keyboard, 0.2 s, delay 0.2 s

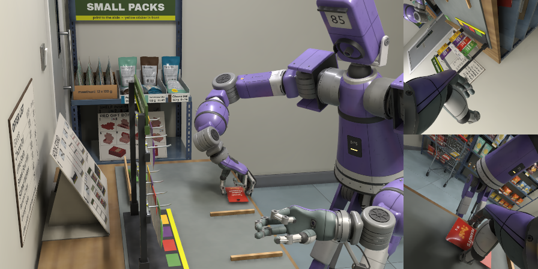R 130 734 1617, 1 100 -2, 100 -1 10, 67, tips 15 7 124, 24 89 126, 6 89 125, -10 40 66. L 146 506 906, -81 -11 -57, 58 -11 -81, 40, tips 15 -19 125, 24 -74 125, 7 -74 125, -10 -40 66. Base. Camera 757, 1 31 95, 100 -2 0

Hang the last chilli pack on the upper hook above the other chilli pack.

R> x16 thumb 0 4 0 index 0 -2 0 middle 0 -1 0
